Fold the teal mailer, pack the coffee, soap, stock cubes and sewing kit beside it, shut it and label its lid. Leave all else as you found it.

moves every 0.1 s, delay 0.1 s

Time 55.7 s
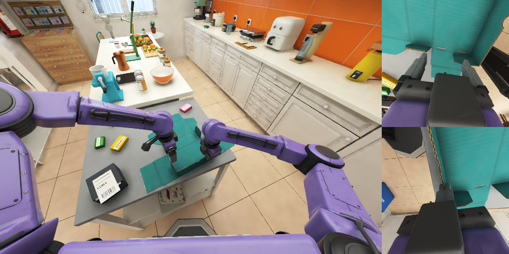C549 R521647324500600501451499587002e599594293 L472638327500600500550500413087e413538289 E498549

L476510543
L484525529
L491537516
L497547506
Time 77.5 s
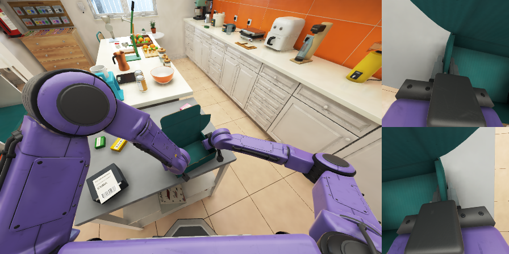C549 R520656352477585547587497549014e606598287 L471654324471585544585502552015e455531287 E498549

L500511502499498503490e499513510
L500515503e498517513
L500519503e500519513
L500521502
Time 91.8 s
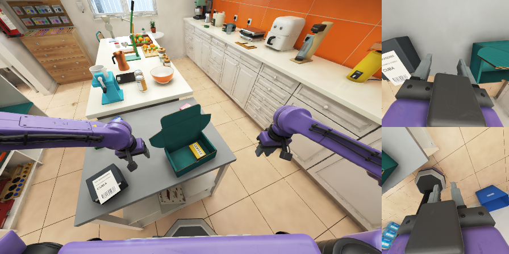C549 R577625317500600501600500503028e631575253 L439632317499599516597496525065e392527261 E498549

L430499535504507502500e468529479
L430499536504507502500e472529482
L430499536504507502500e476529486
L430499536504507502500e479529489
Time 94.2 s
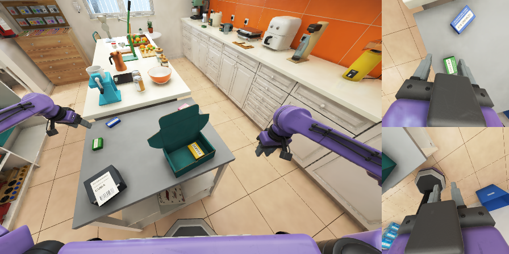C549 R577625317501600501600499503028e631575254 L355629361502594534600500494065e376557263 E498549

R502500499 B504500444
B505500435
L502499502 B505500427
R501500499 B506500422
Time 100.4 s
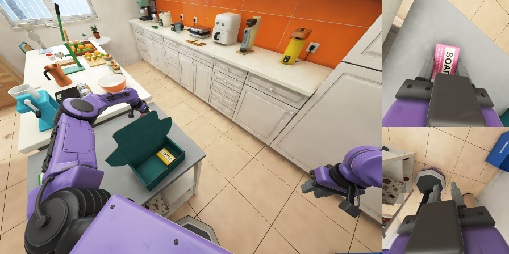C549 R606625279501600501593499463028e631575198 L422655412515594531590500457051e411570319 E522549

L500464499
L500477499e494491496
Le496499498
hold
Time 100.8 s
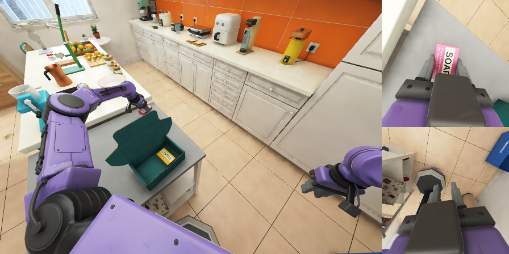C549 R606625279501600501593499463028e630575199 L422645412515594531590500457051e408564317 E522549

hold
L500499500
L500495500
L500476500
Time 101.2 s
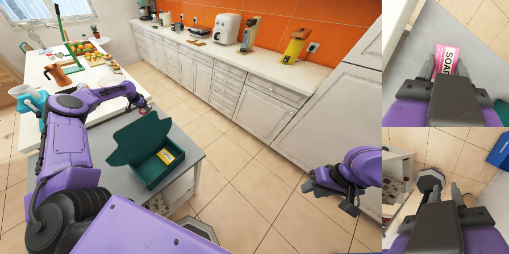C549 R606625279501600501593499463028e631575198 L422645412515594531590500457051e408565317 E522549

L501455500
L505440498
L512438496500499500500
L527450491499494500500
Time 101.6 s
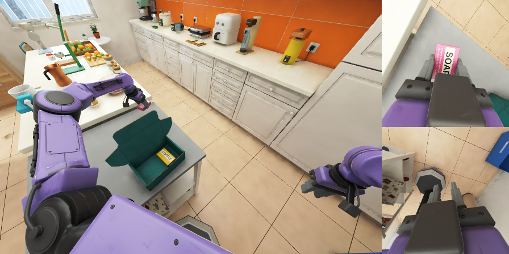C549 R606625279501600501593499463028e631575198 L423630412515594531590500457051e406558314 E522549

L542466487499489500500
L557482483499485500500e512470495
L565492480500483500500e519470498
L570497478500482500500e528470501
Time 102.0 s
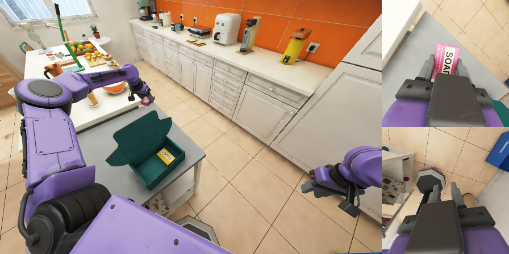C549 R606625279501600501593499463028e631575198 L435622409511594532594500467051e407551313 E522549

L571499476500482500500e536469503
L572499476500482500500e544470504
L571500476500482500500e550472504
L570500476500482500500e554474503
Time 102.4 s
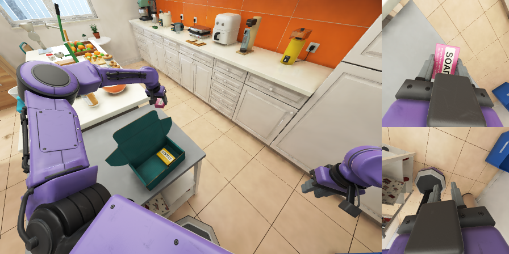C549 R606625279501600501593499463028e631575198 L457622402505594534599500486051e417541313 E522549

L567500474500481500500e556477500
L563500471500481499500e555479497
L559500467500482499500e553480493
L555499459500482500500e550478487
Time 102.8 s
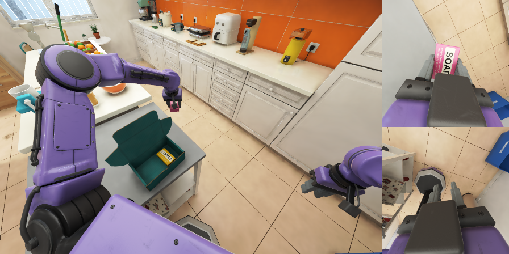C549 R606625279501600501593499463028e630575198 L478622394498594534600500505051e434533314 E522549

L552499450500482500500e549477481
L543499441500481500500e544474474
L532499436500481500500
L515500434500481500500
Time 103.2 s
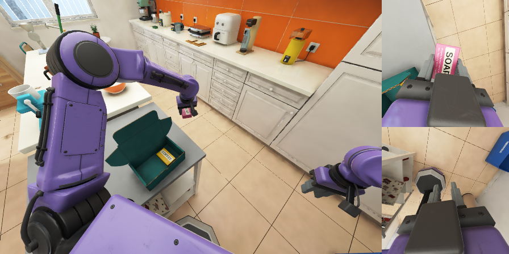C549 R606625279501600500593499463028e630575198 L493622379491594533597500525051e449526309 E522549

L498500436500481500500
L482500440499481500500e507473463
L470500444499481500500e498474465
L458499448499481500500e490476465
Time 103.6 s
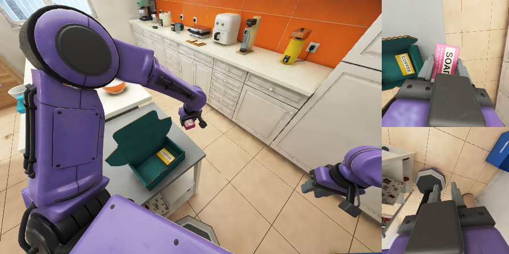C549 R606625279501600501593499463028e630575199 L494622360485594531590500543051e457517297 E522549

L450500450499481500500e487476464
L444499450499481500500e483478462
L441501451499481500500e483481462
L445507455500482500500e488486469
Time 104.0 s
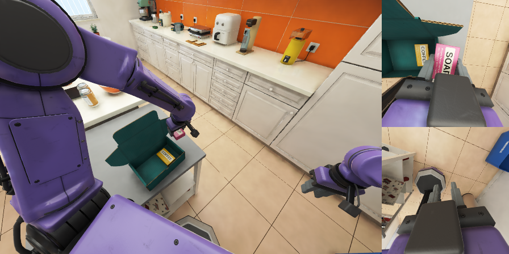C549 R606625279501600501593499463028e630575198 L477622342479594527578500563051e453508283 E522549

L452518461500485500500
L467535473500489500500
L480552484499494500500
L491565492
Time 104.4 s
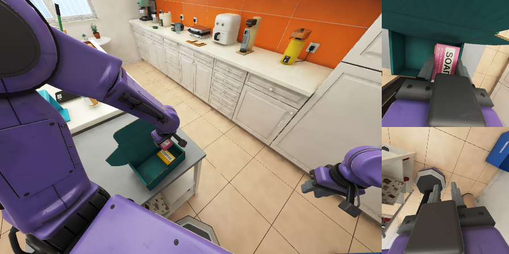C549 R606625279501600501593499463028e631575199 L465628333475594524569499572051e454507279 E522549

L497569497
L499556498
L500537498
L500518499
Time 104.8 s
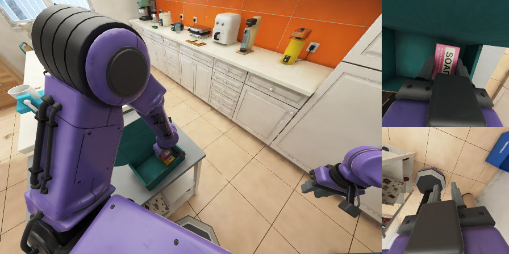C549 R606625279501600501593499463028e630575198 L463649332475594523568501573051e475519289 E522549

L500507499500501500510
hold
L500501500500500500500
hold
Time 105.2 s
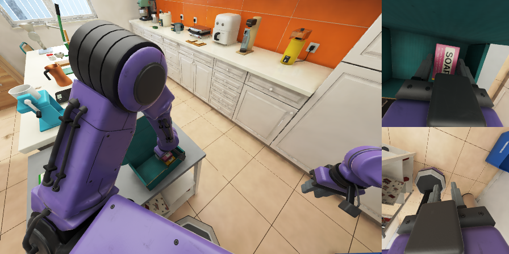C549 R606625279501600501593499463028e631575199 L463650332475594523568500573061e477520290 E522549

L500500500
hold
hold
L500477500e473481492
L501455499e450467481
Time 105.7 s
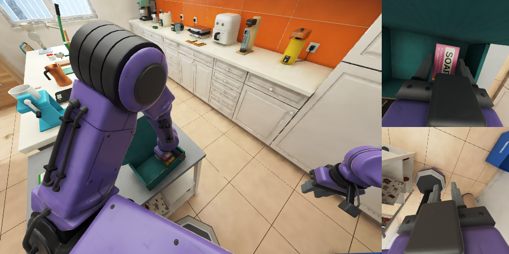C549 R606625279501600501593499463028e631575198 L463651332475594523568500573061e477520290 E522549

L508442493e442460470
L517446483e452467464
L531462469e477478464
L541477462e496488467
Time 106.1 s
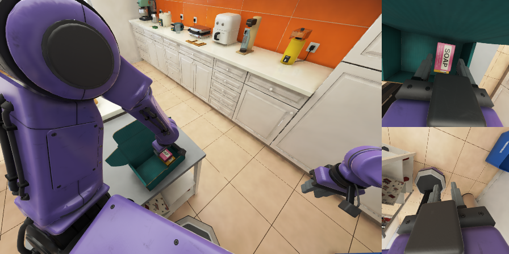C549 R606625279501600501593499463028e631575198 L465637330475594523568500573061e464510282 E522549

L535489467e505494477
L522496479e505498487
L509499491e502499495
hold
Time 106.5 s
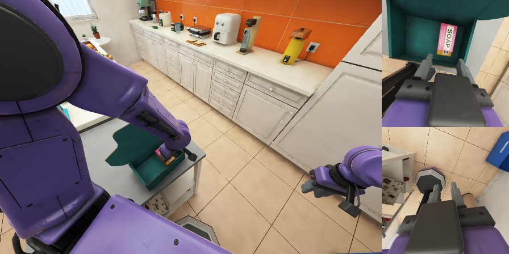C549 R606625279501600501593500463028e630575199 L475631321475594524568500573061e462507274 E522549

hold
hold
L501500499
hold
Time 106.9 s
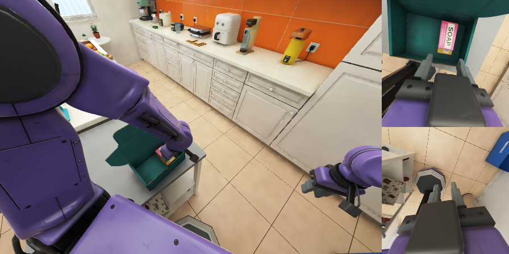C549 R606625279501600501593499463028e631575198 L476631320475594523568500573061e463507273 E522549

L501500499
L501500499
hold
hold
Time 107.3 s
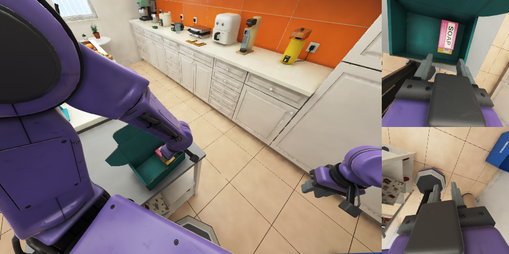C549 R606625279501600501593499463028e631575198 L476631319475594523568500573061e463507273 E522549

hold
hold
hold
B499500503
B498500513
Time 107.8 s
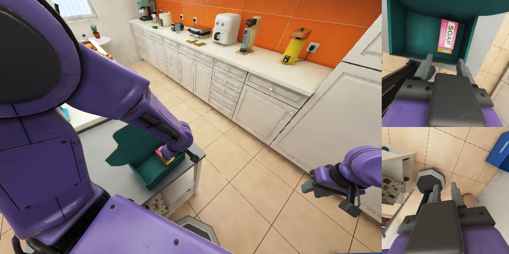C549 R606625279501600501593499463028e630575199 L477631319475594523568500573061e463507273 E522549

B496500529
B494500545
R498499501 L498500500 B492500558
B491499568
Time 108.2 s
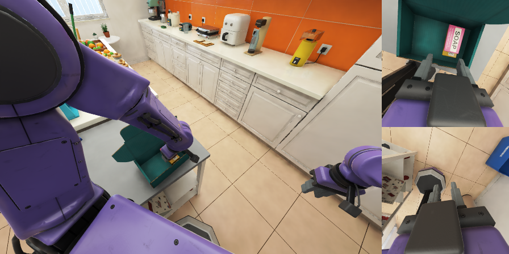C549 R606625279501600501593500463028e630575198 L476631319475594523568500573061e462507273 E522549

R498499501 L498499500 B490499575
R499500501 B489499579
B489499578
L499500499 B489499575
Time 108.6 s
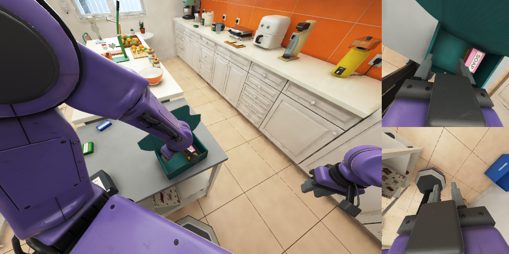C549 R606625279501600501593499463028e631575199 L476630319475594523568500573061e463507273 E522549

B490499568
B492500558
L501500500 B494500545
R501500499 B496500530
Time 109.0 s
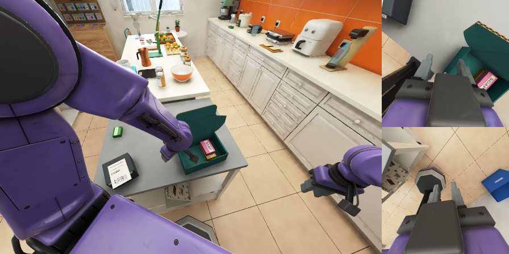C549 R606625279501600501593499463028e631575199 L476630319475594523568500573061e463507273 E522549

B498500515
R502500498 L502500500
hold
hold
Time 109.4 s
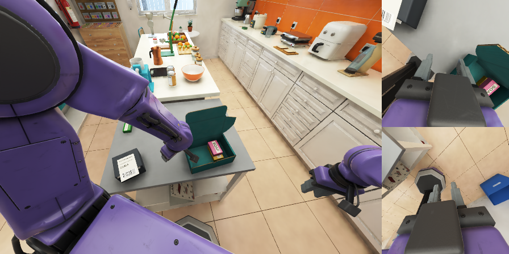C549 R606625279501600501593499463028e631575199 L477631319475594523568500573061e463507273 E522549

hold
hold
L482495508499503499504
L465490516497506498500
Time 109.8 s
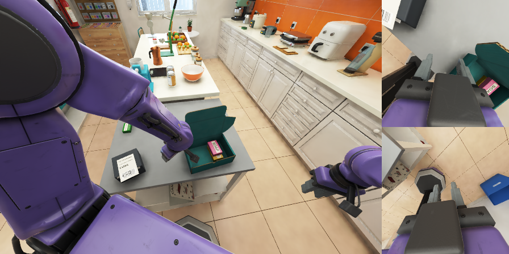C549 R606625279501600501593499463028e630575198 L477631319475594523568500573061e463507273 E522549

L454490525495509497500
L451494530494511497500e440500519
L450498536494513497500e438506524
L448500541494513497500e434511525
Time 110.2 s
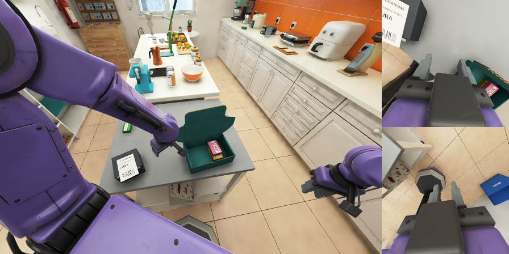C549 R606625279501600501593500463028e630575199 L466628326479596521574501568065e450506276 E522549

L446500545494513497500e432516523
L443501546494513498500e431522520
L442501547494513498500e433527517
L441501547495513498500e436531514
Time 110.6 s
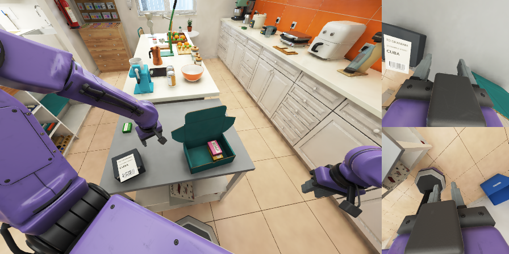C549 R606625279501600501593500463028e630575198 L450628338486598517582502557065e429510284 E522549

L441501547494513497500
L441501547494513497500e453533513
L442500547494514497500e464533514
L442500547494513497500e470534516
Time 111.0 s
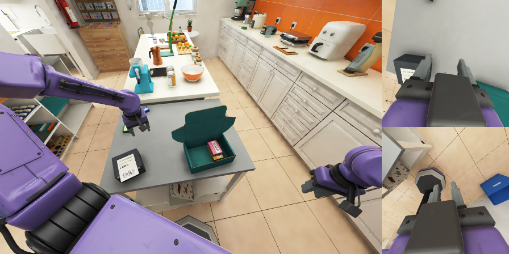C549 R606625279501600501593499463028e631575198 L433628353491599512589502545065e410520288 E522549

L442500548494513498500e472538518
L442500547494513497500
L442501547495513497500
L444503545495513497500
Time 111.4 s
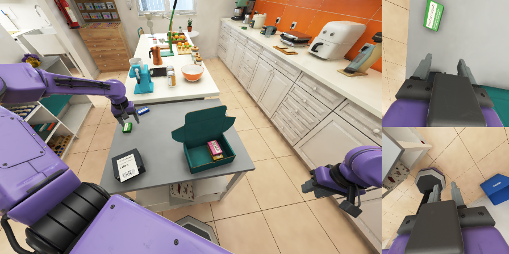C549 R606625279501600501593500463028e630575198 L415628367496600506595502531065e401531293 E522549

L451512539496511498500
L461525531496509498500
L475542520e501539525
L486554511
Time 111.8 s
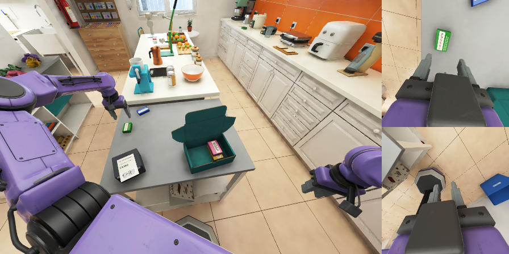C549 R606625279501600501593499463028e631575198 L400631380500600501598500519065e398544302 E522549

L494546504
hold
hold
hold
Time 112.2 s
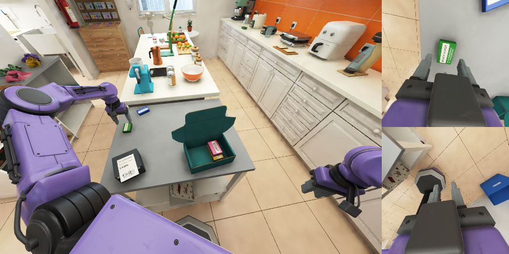C549 R606625279501600501593499463028e631575198 L396645382500600499599500517065e399553307 E522549

hold
hold
hold
hold
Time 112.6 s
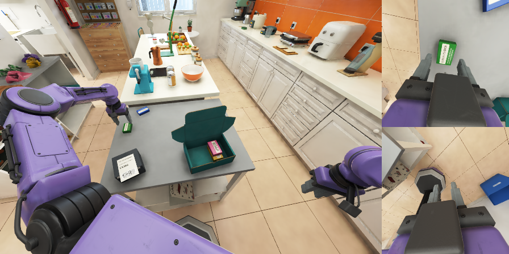C549 R606625279501600501593499463028e630575198 L396646382500600500599500517065e399553307 E522549

L499500501
hold
hold
hold
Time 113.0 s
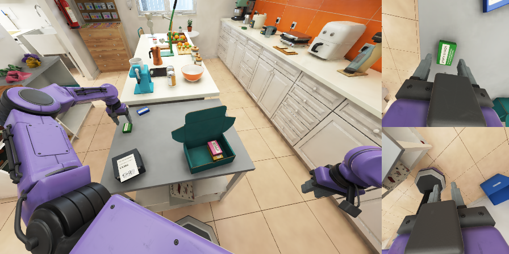C549 R606625279501600501593499463028e630575198 L396646382500600500599500517065e399553307 E522549

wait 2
L501511500500501500500
L501522499
L501532499
L500535499
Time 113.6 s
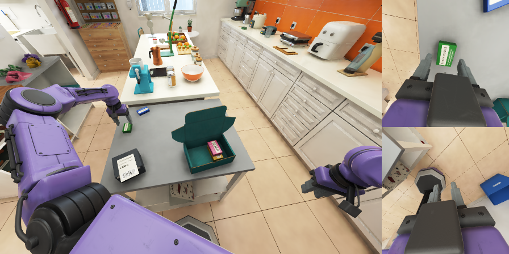C549 R606625279501600501593499463028e630575199 L396648383500600500599500516065e399555308 E522549

L500529500
L500520499
L501511500
hold
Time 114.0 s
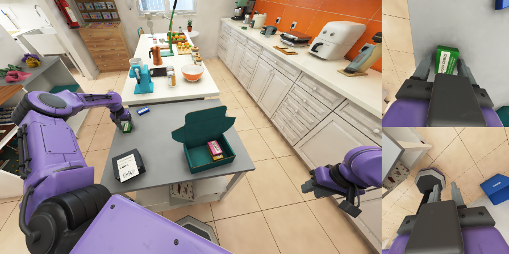C549 R606625279501600501593499463028e631575198 L396657382500600499599500516065e401559311 E522549

hold
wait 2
L499500499500500500492
hold
hold
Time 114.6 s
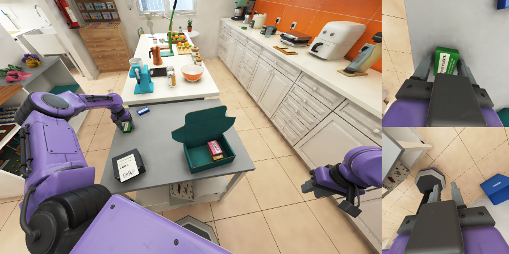C549 R606625279501600501593499463028e631575198 L396659382500600500599500516065e401560311 E522549

L500500500
hold
L500500500500500500492
hold
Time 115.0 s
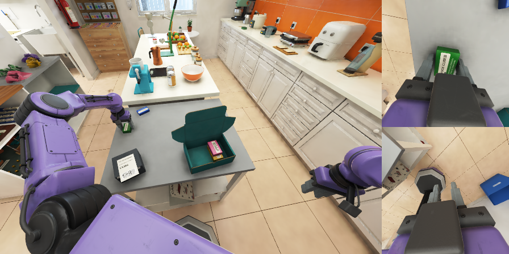C549 R606625279501600501593499463028e631575198 L396659382500600500599500516057e401560311 E522549

L500500500500500500493
hold
hold
L500496500
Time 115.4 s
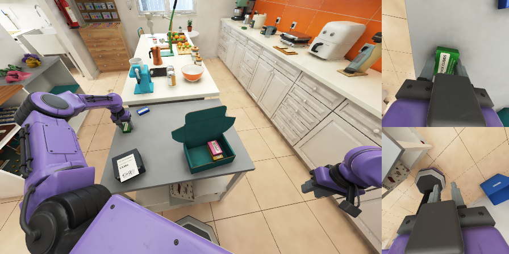C549 R606625279501600501593499463028e631575198 L396659382500600500599500516047e401560311 E522549

L500489500500500501496
L500477500
L501462500e492483487
L500460500e492483487
